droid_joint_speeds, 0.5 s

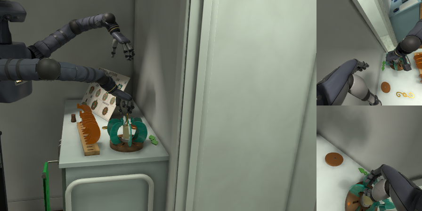R joints 96 10 -107 78 63 -52 62, 645 55 1099, 7 -1 -100, 93 35 6, 13, tips 14 32 124, 24 61 126, 7 60 125, -10 42 59, -22 41 53. L joints 136 47 -117 89 115 -62 8, 580 221 1361, 1 0 -100, -87 50 -1, 96, tips 15 12 123, 21 -106 124, 4 -106 125, -13 -107 122, -28 -104 102. Torso joints 829. Base. Camera 961 -1422 1592, -9 95 -28, 99 11 5

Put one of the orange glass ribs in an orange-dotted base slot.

[0.10, 0.11, 0.07, 0.30, 0.25, 0.19, -0.53, 0.86, 0.000, 0.000, 0.000, 0.000, -0.004, 0.000, 0.000, 0.000, 0.000, 0.000, -0.002, 0.009, 0.000, -0.001, 0.007, 0.00, 0.00, 0.00, 0.00, 0.00, 0.00, 0.00, 0.00, 0.000, 0.000, 0.000, 0.000, 0.000, 0.000, 0.000, 0.000, 0.000, 0.000, 0.000, 0.000, 0.000, 0.000, 0.000, 0.000, 0.000, 0.000, 0.000]
